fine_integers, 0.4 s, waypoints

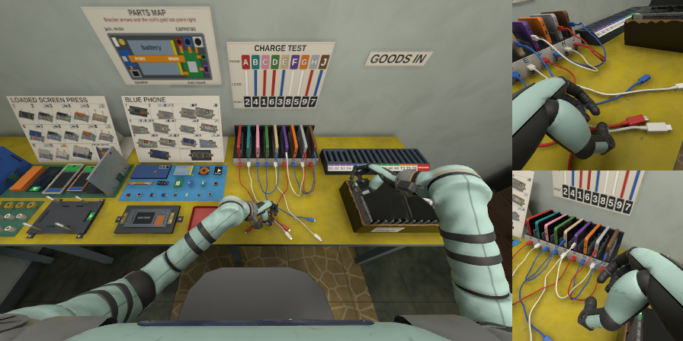R 378 -287 1016, 1 57 -82, 100 -3 0, 14, tips 14 21 91, 14 58 92, 5 37 62. L 348 -71 832, -27 -50 -82, -88 48 0, 6, tips 14 -26 89, 15 -52 91, 5 -36 62. Base. Head 0 49. Camera 97 -2 1442, 62 0 -79, 0 -100 0
37785,-28652,101645,-19024,-18456,-5960,1377,1407,2093,9059,1407,5805,9178,512,3655,6199,34775,-7137,83223,13246,-22201,4160,586,1428,-2593,8937,1491,-5245,9077,545,-3633,6179,0,0,0,-29,8501

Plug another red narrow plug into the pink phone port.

37873,-28670,101592,-19118,-18390,-5994,1405,1416,2113,9059,1407,5796,9182,561,3722,6156,32965,-10532,81423,11636,-22935,3627,968,1430,-2299,9052,1452,-5565,9137,457,-3635,6229,-5,-24,0,-23,8498
